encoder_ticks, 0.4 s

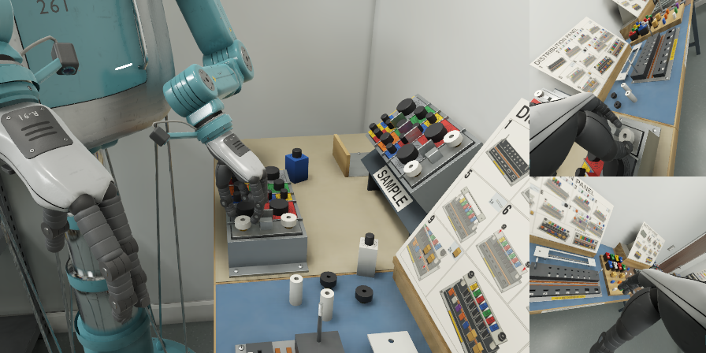R joints 31 26 -17 109 23 -93 23, 507 -253 272, 0 0 -100, 100 0 0, 96, tips 15 -12 123, 21 106 124, 4 106 125. L joints 14 21 -57 113 -12 -87 69, 358 91 97, 0 -1 -100, -98 -18 0, 17, tips 15 -25 124, 15 -70 125, 6 -43 73. Torso joints 503. Base. Camera 814 -390 512, -57 68 -46, 77 64 -1
2399,2348,1859,3290,2305,988,2308,96,15,-12,123,21,106,124,4,106,125,2208,2291,1403,3333,1913,1053,2834,17,15,-25,124,15,-70,125,6,-43,73,503,0,0,2048

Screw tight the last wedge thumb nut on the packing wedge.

2399,2348,1859,3291,2305,988,2308,96,15,-12,123,21,106,124,4,106,125,2194,2217,1411,3268,1836,968,2947,17,15,-25,124,15,-69,125,6,-43,74,503,0,0,2048
